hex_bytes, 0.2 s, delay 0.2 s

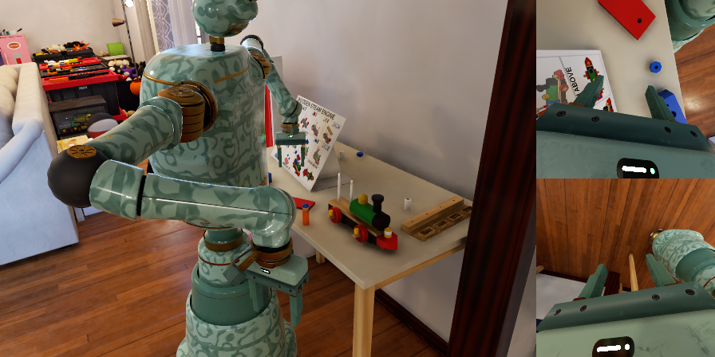R -18 530 562, 0 100 0, -85 0 53, 68. L 51 613 1423, -2 97 -26, -100 0 8, 74. Base. Camera 711, -3 43 90, 100 6 0

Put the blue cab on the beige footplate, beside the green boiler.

800800800800800800611627A217F58796DB4D6544800800800
